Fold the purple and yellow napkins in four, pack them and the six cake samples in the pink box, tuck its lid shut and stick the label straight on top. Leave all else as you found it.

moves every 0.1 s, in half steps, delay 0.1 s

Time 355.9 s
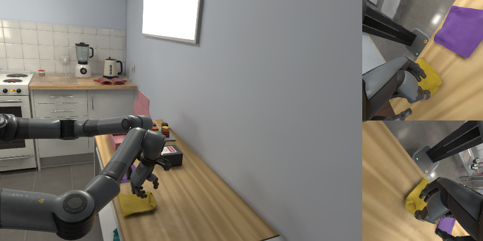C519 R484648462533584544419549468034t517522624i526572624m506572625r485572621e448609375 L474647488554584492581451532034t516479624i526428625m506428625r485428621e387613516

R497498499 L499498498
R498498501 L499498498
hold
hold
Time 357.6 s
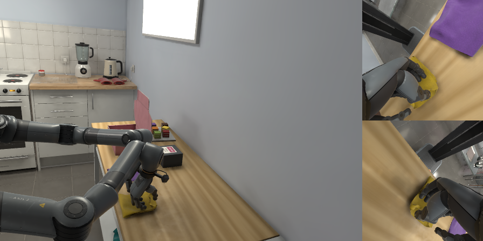C519 R485661463536584540419550468034t517522624i526572624m506572625r485572621e447615377 L476661488553585496581451532034t516479624i526428625m506428625r485428621e388618513

R527500511501500497500 L526500509
R524500511502500496500 L527500511
R526498509 L528500510501500497500
R526500509 L527500511502500496500
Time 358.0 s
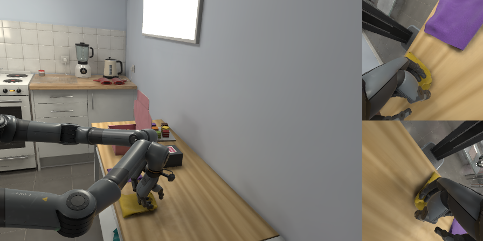C519 R491661465537583541420551468034t517522624i526572624m506572625r485572621e447613382 L482661490554584495581450532034t516479624i526428625m506428625r485428621e391616509

R527500511501500497500 L526502509
R527500511 L526500509
R526500509501500497500 L526502509501500497500
R524498511t500499500i500501500m500501500r500501500 L526498509t501501500i500499500m500499500r500499500
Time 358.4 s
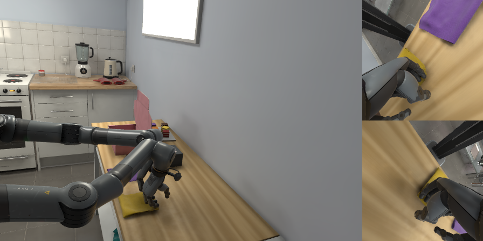C519 R497662468538583541421552469034t517522624i526572624m506572625r485572621e446611388 L488661493555583496580448531034t516479624i526428625m506428625r485428621e395614505

R516484506 L516486506
R507470503t500498500i500502500m500502500r500502500 L507470503502500499500t500502500i500498500m500498500r500498500
R503462501m500501500 L501462502
R500464500 L500464500t500501500
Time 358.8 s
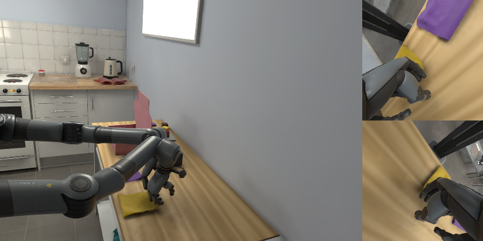C519 R501658469539582542421553469036t517521624i526573624m506573625r485573621e445608393 L491658494556582496579447531036t517479624i526427625m506427625r485427621e398610501

R500478500502500499500 L500480500
hold
hold
hold
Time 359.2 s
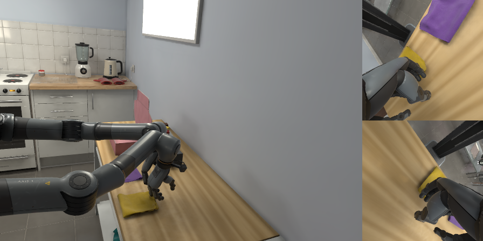C519 R501653469539582542422554469038t517520624i526574624m506574625r485574621e445606392 L492653494557582497579447531038t517480624i526426625m506426625r485426621e398608501

hold
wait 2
R502502499 L501500502
hold
hold
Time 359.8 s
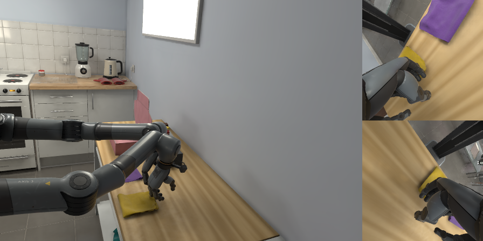C519 R501654469539582542421554469038t517520624i526574624m506574625r485574621e445606392 L492653494557582497579447531038t517480624i526426625m506426625r485426621e398608501

hold
R480482499501500497500t500497500i500503500m500503500r500503500 L482480502501496497500t500503500i500497500m500497500r500497500
R460464498501500494500i500502500 L466462506501494494500t500502500i500498500m500498500r500498500e462506559
R449454496503500493500t500494500i500505500m500506500r499506500e516496451 L456454510503494493500t500506500i501494500m500494500r499494500e462500562
R447458497503500493500t500498500i500501500m500502500r500502500 L455458511504494495500t500502500i500498500m500499500r500499500
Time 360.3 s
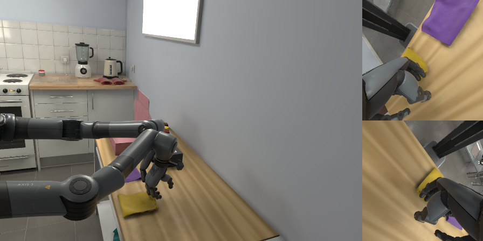C519 R497650469541581542423555469041t517518624i526576624m506576625r485576621e446607387 L489650495559581498577445533041t517482624i526424625m506424625r485424621e395609507

R447478492503502493500t500495500i500505500m500505500r500505500 L445476518504494495500t500506500i501495500m500495500r500495500
R443496487502502492500t500498500i500502500m500501500r500501500 L431492527504496492500t500502500i500499500m500499500r500499500
R440502485502502492500t500495500i500505500m500505500r500505500 L422498530504498492500t500505500i500495500m500495500r500495500
R436500487501502490500t500498500i500502500m500501500r500501500 L419498530506500494500t500501500i500498500m500498500r500498500
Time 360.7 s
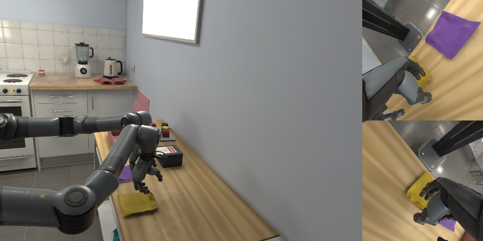C519 R485645467546577543426561471050t517514624i527580625m506581625r484581621e448608377 L476644499563578504573440533050t517487624i527420625m506420625r484420621e383612520

R438502486501502490500t500495500i500505500m500505500r500505500 L421500529507498493500t500505500i500495500m500495500r500495500
R440504485500502493500t500498500i500502500m500502500r500502500 L422500528507498493500t500502500i500498500m500498500r500498500
R438502486500500493500t500495500i500504500m500504500r500504500 L422500528506498494500t500505500i500496500m500495500r500495500
R439504488501502490500t500498500i500502500m500502500r500502500 L423502529506498494500t500502500i500498500m500498500r500498500
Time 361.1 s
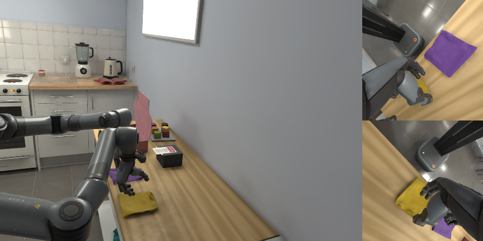C519 R472645464552573543430566473058t516510624i527584625m506584625r484584621e449611369 L459644505567574509568434531058t517490624i527416625m506416625r484416621e366614532

R441514491504502488500t500496500i500504500m500504500r500504500 L433510523507496493500t500504500i500496500m500496500r500496500
R446522495504500485500 L445518515509496492500
R450526497506500484500t500496500i500503500m500503500r500503500 L451522513511496491500t500503500i500497500m500497500r500497500e435488514
R450528497506500484500i500502500m500502500r500502500 L451524513509494492500t500503500i500498500m500498500r500498500
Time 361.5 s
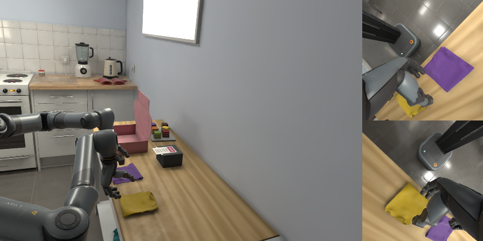C519 R459647462560567544437573475065t516506624i527587625m506588625r484588621e448614365 L444645510571569514564428528065t517494624i527413625m506412625r484412621e348614538

R448526498506498484500t501497500i500503500m500503500r500503500 L450524512508494490500i500498500m500498500
R450524500506498487500m500502500 L450522512509496489500t500503500i500498500m500498500r500498500
R468516499504500492500 L450522512511496491500
Rt500499500 L455522511509496492500
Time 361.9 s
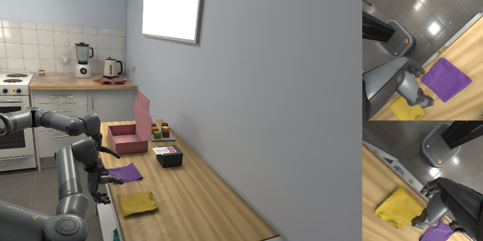C519 R448653462567557548446581478071t517503624i528590625m506591625r483591621e447618364 L433651513576562522557421525070t516496624i527410625m506410625r484410621e333611540

L473514506
L491504501
hold
hold
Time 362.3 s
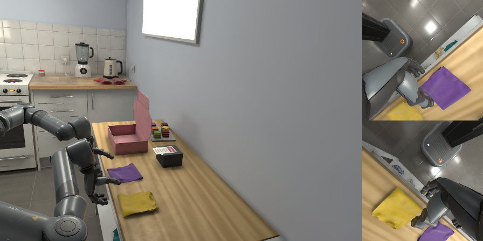C519 R447653462568556548447582479072t517502624i528591625m506591625r483591621e447619364 L427653515578558525553418523072t516498624i528410625m506409625r483409621e324607540

hold
hold
R500520500t500499500i500501500m500502500r500501500 L498520501t500501500i500498500m500498500r500498500
R500540500t500497500i500503500m500503500r500503500 L499540503t500503500i500497500m500497500r500497500
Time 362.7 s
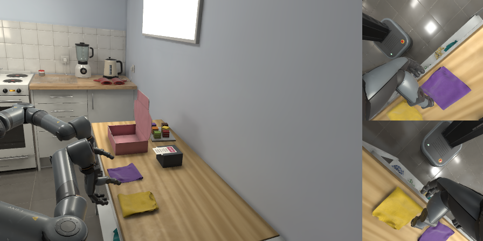C519 R447654462568556548447582479072t517502624i528591625m506591625r483591621e447619364 L427654515578558525553418523072t516498624i528410625m506409625r483409621e325607540

R500548500 L499548503m500497500
R501546497t500497500i500503500m500503500r500503500 L497548502500498500500t500503500i500497500m500497500r500497500
R501548497i500502500 L497546502
R501546497t500497500i500503500m500503500r500503500 L498546501t501503500i500497500m500497500r500497500
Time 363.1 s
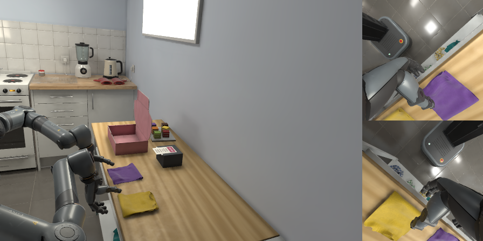C519 R447664462568556548447582479079t517499624i528594625m506594625r483594621e445623363 L427664516577558526553419523079t516501624i528406625m506406625r483406621e324611539

R500546500 L498546501
R502544499m500502500 L499544503m500498500
R509528503 L508528504
R519510507 L516510506
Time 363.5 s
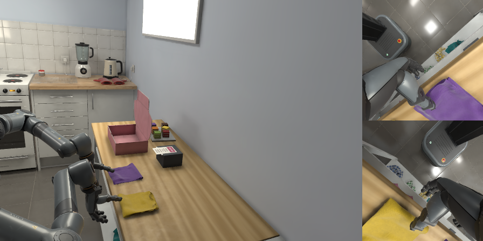C519 R447674462568556548447582479084t517496624i528597625m506597625r483597621e444627362 L426674516577558526553419523084t517504624i528404625m506403625r483404621e324616539

R523502509 L521502506
R523502509 L520502508
R523502509 L520504508
R524502511 L521502510
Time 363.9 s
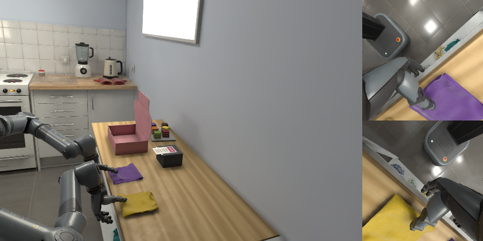C519 R452675464567556548447582479084t517496624i528597625m506597625r483597621e444627362 L431675518577558526553419523084t517504624i528404625m506403625r483404621e327619538

R524502511 L522502507
R522502507 L519504507
R512508504 L511508505
R504512502 L504512502
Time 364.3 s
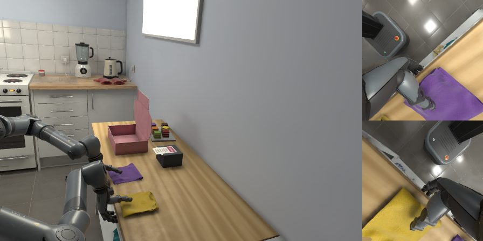C519 R457676465567556548447582479084t517496624i528597625m506597625r483597621e444626364 L435676520577558526553419523084t517504624i528404625m506403625r483404621e330621538

R500514500 L500512500
R500514500 L499514498
R500514500 L499514498
R499512498 L500514500
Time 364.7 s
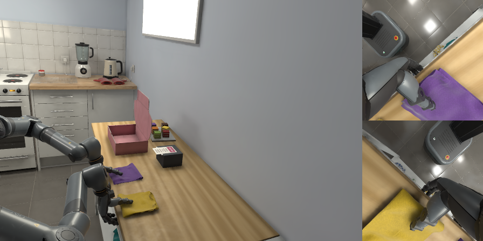C519 R457679466567556548447582479084t517496624i528597625m506597625r483597621e444627364 L435679520577558526553419523084t517504624i528404625m506403625r483404621e331622537

R499508498
Lt500498500
Rt500503500
Rt501504500 Lt500496501
L500502500t500495501
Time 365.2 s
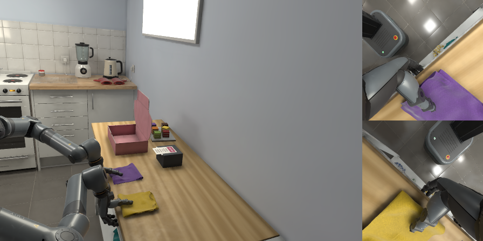C519 R457680466568556548447582479087t516494623i528597625m506597625r483597621e444628364 L435680520578558526553418523087t517506623i528404625m506403625r483404621e331623537

Rt501505501
R500506500t501506501 L500506500t500494501
R500508500 L500508500t500494501
R493508497t501507502 L493508497t500493501
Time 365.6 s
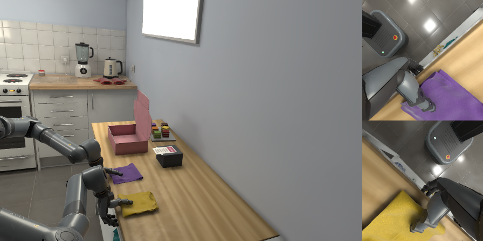C519 R457680466568556548447582479087t516493623i528597625m506597625r483597621e444628364 L435680520578557526553418523087t516507623i528404625m506403625r483404621e331623537

R487508494498500501500t501508502 L487506494t500492502
R483506492 L484504494t501490502
R483504492t501511502 L482504495t501489502
R483504492t502512502 L481504493t501488502
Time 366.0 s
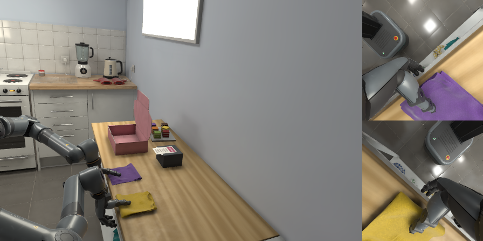C519 R455680464568555548447582479089t516492623i528597625m506597625r483597621e443628363 L433680519578557526553418523088t516508623i528404625m506403625r483404621e329623537

R484504494t502513502 L481506493t501488502
R484504494t502514502 L483506492t501487502
R483506492 L481506493
R483506492t501514502 L481506493t502486502
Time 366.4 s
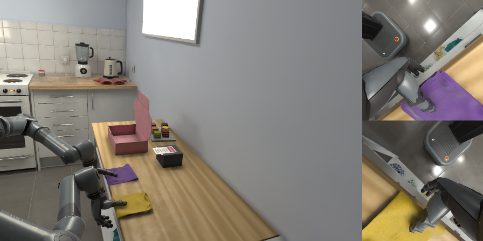C519 R451680463568555548448583479087t517493623i528597625m506597625r483597621e443629362 L429680517578557526552418522087t516507623i528404625m506403625r483404621e326621538

R483506492t501515502 L481506493t502486502
R483508492 L482506495t502485502
R484508494t501515502 L482508495
R489508495t501516502 L488508496t502485502
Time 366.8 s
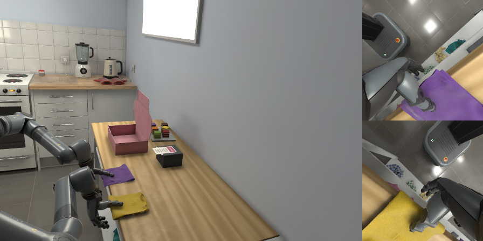C519 R448680462568555548448583480087t517494623i528597625m506597625r483597621e443629362 L426680516578557526552418522086t517506623i528404625m506403625r483404621e323619538

Lt502484502
R499508498t501517503
Lt501483502
Rt502518503
